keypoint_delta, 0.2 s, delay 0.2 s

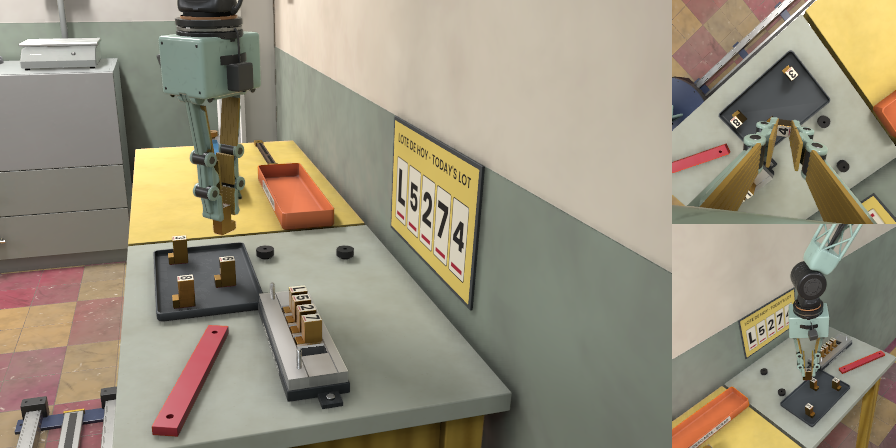R -170 315 939, 0 100 1, 54 -1 84, 21. Camera 443, 0 35 94, 100 0 0

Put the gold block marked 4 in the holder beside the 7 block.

R535493444519500495477501499
